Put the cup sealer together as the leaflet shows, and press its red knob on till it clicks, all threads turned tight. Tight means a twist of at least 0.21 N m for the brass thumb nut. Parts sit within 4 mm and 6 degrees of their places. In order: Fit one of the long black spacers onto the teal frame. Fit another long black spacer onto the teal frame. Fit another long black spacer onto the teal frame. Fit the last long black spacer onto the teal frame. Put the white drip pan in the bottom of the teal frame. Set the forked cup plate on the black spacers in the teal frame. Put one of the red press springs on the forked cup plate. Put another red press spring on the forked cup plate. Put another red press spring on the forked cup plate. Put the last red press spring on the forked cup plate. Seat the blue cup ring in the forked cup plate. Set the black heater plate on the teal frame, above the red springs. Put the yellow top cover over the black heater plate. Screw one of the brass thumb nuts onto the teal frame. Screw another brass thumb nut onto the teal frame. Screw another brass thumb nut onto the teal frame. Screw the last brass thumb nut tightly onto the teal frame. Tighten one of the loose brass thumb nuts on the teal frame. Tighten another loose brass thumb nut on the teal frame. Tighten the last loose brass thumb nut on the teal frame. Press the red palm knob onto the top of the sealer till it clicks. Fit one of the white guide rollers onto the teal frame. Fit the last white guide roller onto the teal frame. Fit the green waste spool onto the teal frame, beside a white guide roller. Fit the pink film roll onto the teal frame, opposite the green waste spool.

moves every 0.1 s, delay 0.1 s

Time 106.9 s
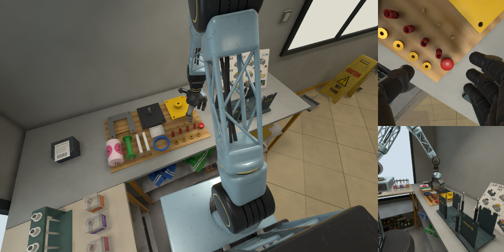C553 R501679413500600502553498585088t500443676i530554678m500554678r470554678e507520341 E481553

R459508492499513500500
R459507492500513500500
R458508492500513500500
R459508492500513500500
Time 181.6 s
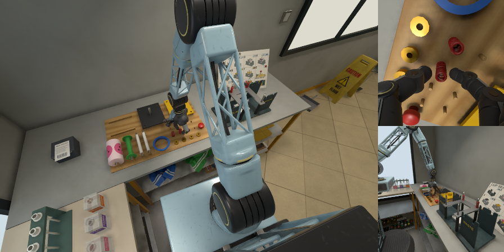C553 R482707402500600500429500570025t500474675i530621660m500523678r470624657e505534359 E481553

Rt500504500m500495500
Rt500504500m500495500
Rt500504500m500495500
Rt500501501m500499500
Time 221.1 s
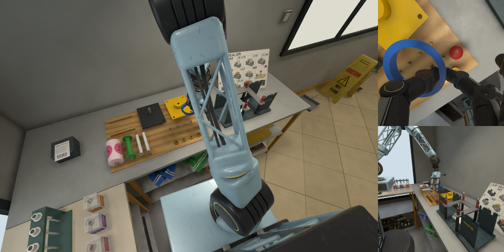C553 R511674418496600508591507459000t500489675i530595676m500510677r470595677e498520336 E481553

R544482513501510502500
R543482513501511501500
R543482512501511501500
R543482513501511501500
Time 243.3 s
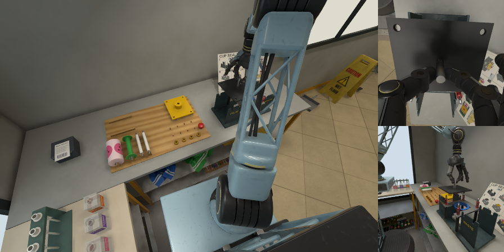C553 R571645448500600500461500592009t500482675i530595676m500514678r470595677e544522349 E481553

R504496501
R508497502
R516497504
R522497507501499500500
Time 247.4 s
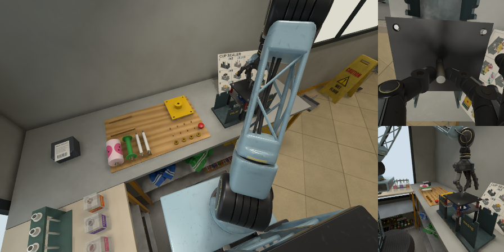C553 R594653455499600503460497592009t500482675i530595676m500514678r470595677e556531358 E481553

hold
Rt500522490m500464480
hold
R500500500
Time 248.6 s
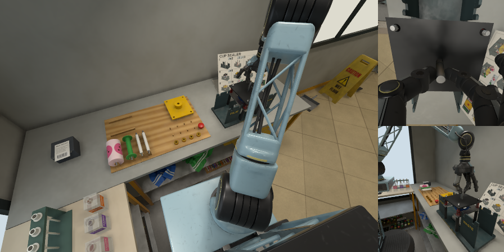C553 R593657456498600503460496592009t500482675i530595676m500514678r470595677e557532360 E481553

R500497499
hold
hold
hold
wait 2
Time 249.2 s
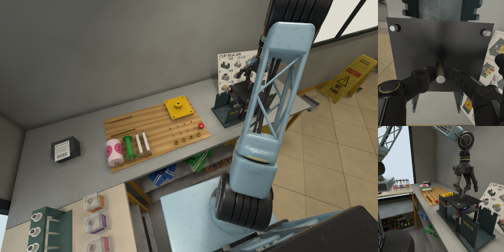C553 R594657456498600504460496592010t500481675i530595676m500514678r470595677e557532360 E481553

R500500500t500515494m500476488
Rt500504499m500494498
Rt500499500m500501500
hold
R499500500t500499500
Rm500500499
Rt500497499m500503499
Rt500492499i500512494m500509499r500512493
Rt500489500i500517491m500510500r500519490
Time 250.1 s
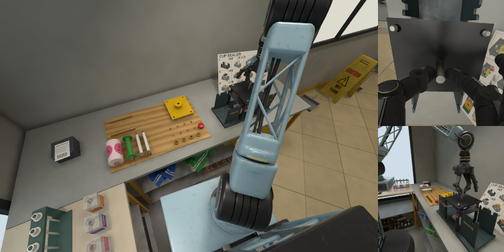C553 R593657456498600503460496592016t500478676i530595676m500518678r470595676e557532360 E481553

Rt500493500i500517490m500507500r500520488
Rt500498500i500516489m500502500r500516489
Rt500502500i500513490r500506495
Ri500510492r500506495
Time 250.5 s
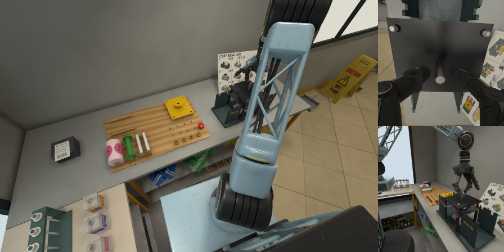C553 R593657456498600503460496592032t500470675i530616663m500526678r470616664e557533360 E481553

Rr500505496
hold
Ri500502499r500505496
R500498500r500505496
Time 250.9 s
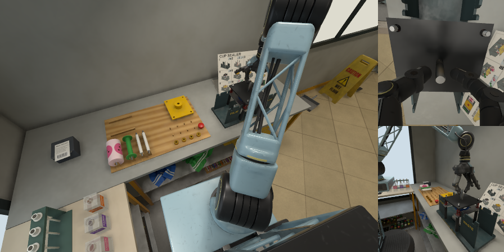C553 R593657456498600503460496592030t500472675i530624658m500526678r470621661e557533360 E481553

R500494500
R500490500
R500485500
R500484500
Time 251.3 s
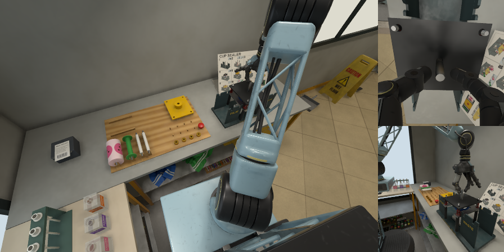C553 R593655456498600503460496592030t500472675i530625657m500526678r470624657e556531359 E481553

R500487499
R500492499
hold
hold
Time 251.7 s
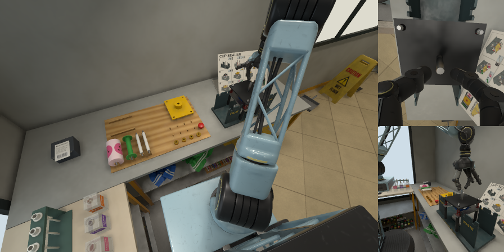C553 R593650456498600503460496592030t500472675i530625657m500526678r470624657e556530357 E481553

R500500500
hold
R500498500
R500492500
R497486500t500497500m500503500
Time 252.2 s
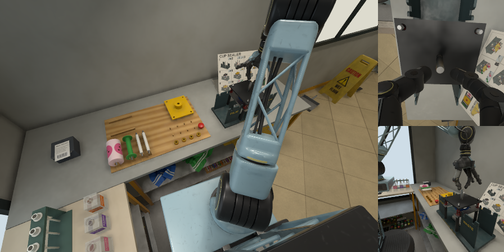C553 R593649456498600503460496592030t500472675i530625657m500526678r470624657e556530357 E481553

R489485500t500493500m500507500
R479491501t500490500m500510500
R466503501t500488500m500511500
R456513501t500488500m500511500
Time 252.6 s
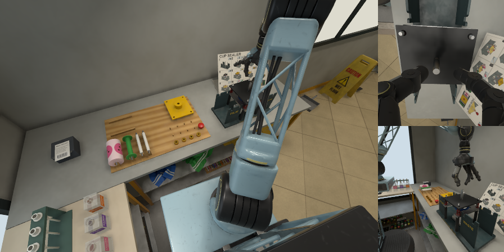C553 R586645456498600503460496592048t500464676i530625657m500535678r470624657e552527355 E481553

R448519501t500489500m500511500
R445520501499500500500
R444521501
R444521501
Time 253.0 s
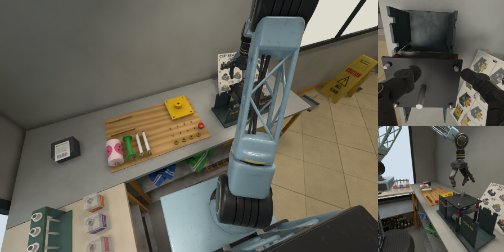C553 R564654456499600502460497592068t500454676i530625657m500545678r470624657e543528357 E481553

R444521501500500499500
R444520501
R444521501
R444521501
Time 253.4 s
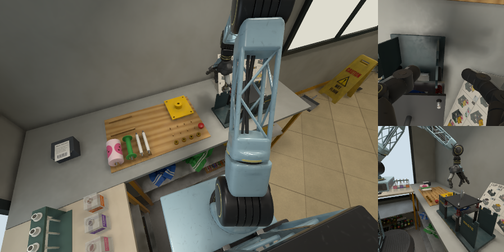C553 R541662457500600502460498592069t500453676i530625657m500546678r470624657e533530360 E481553

R444521501499501500500
R444520502
R444521501
R445521500
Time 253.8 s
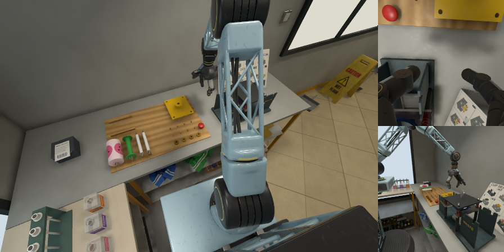C553 R518671457500600501461499592069t500453676i530625657m500546678r470624657e522534364 E481553

R444521501
R444521502
R444521502499500500500
R447521500
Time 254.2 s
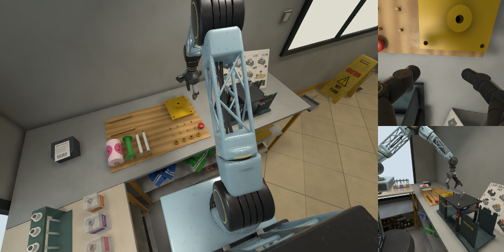C553 R495680458500600500461500592069t500453676i530625657m500546678r470624657e510540368 E481553

R453522500
R463523501
R478526501
R490527500
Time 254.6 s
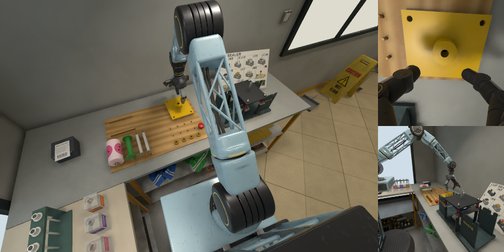C553 R479690458501600500461500592069t500453676i530625657m500546678r470624657e501548372 E481553

R498521500
R500513500
hold
hold
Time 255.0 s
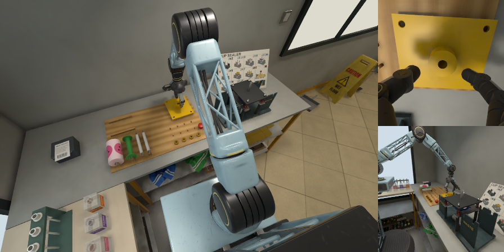C553 R478696458500600500461500592069t500453676i530625657m500546678r470624657e500552374 E481553

hold
hold
R498504499
R496509499
R496515499
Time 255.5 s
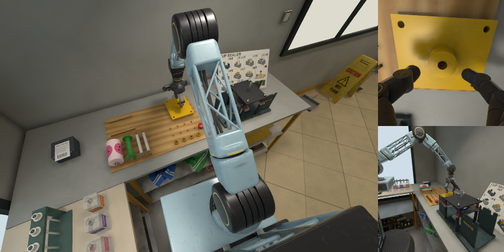C553 R477698458500600500461500592069t500453676i530625657m500546678r470624657e500552375 E481553

R497518500
R498516500
R499510500
hold
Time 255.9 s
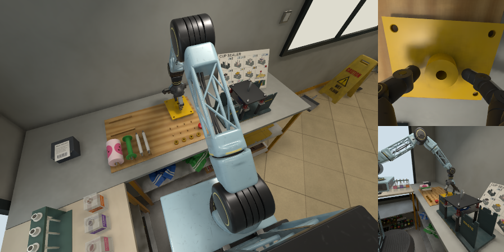C553 R477704458500600500461500592069t500453676i530625657m500546678r470624657e499556377 E481553

R500501500
hold
Rt500503500m500497500
Rt500505500m500495500
hold
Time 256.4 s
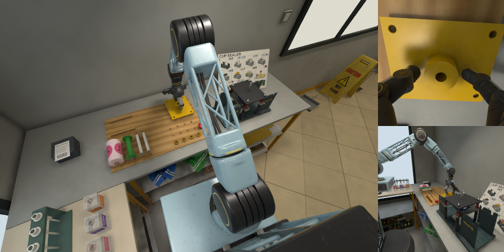C553 R476704458500600500461500592065t500455676i530625657m500543678r470624657e498556377 E481553

Rt500505500m500495500
Rt500505500m500495500
Rt500505500m500495500
Rt500505500m500495500
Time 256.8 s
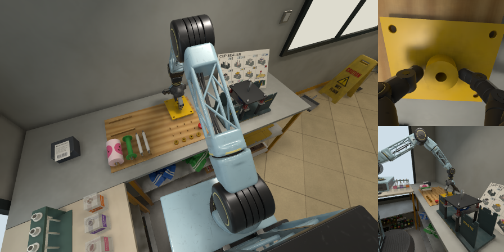C553 R476704458500600500461500592055t500460676i530625657m500538678r470624657e498556377 E481553

Rt500505500m500500501
Rt500506499i500498501m500490498r500498502
Rt500513497i500495504m500478494r500494505
Rt500518495i500493506m500469490r500493506
Rt500518495i500492506r500492506
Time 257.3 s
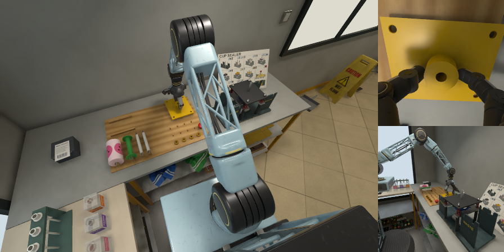C553 R476704458500600500461500592050t500463676i530620660m500536678r470620661e498556377 E481553

Rt500520495i500492506m500469491r500492506
Ri500492506r500492506
Ri500492505r500492505
Ri500492505m500470490r500492505
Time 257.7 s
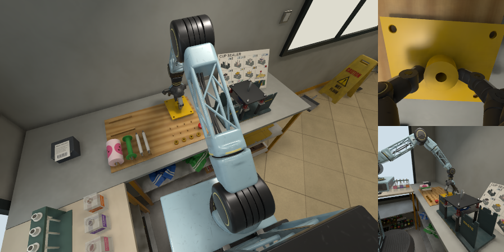C553 R476704458500600500461500592049t500463676i530610668m500536678r470610668e498556377 E481553

Ri500492505r500492505
R500496500i500492505r500492505
R500490500i500492504
R501477500
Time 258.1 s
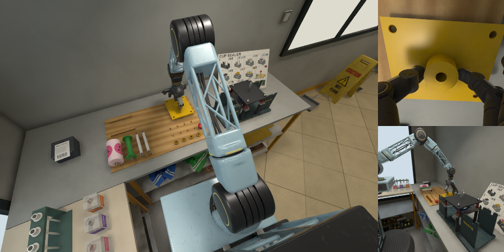C553 R476703458500600500461500592049t500463676i530600674m500536678r470601674e499555376 E481553

R503462499i500495502
R511451498
R522449496
R535455495
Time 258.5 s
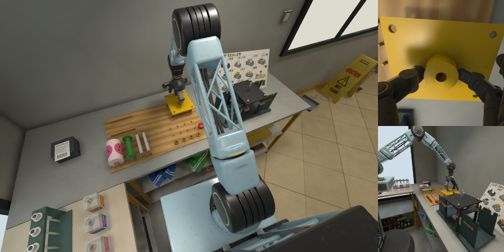C553 R481686457500600501461499592049t500463676i530596676m500536678r470600675e503545370 E481553

R545463493
R550468491e524476483
R552470491
R551470491
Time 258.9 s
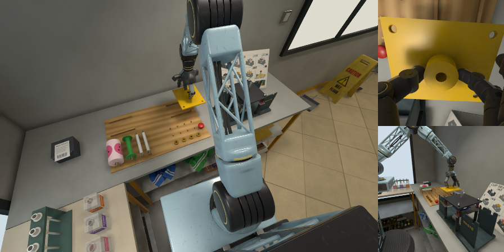C553 R500672454500600501461499592049t500463676i530596676m500536678r470600675e513534362 E481553

R551471492
R552470492
R551470491499499500500
R551470491
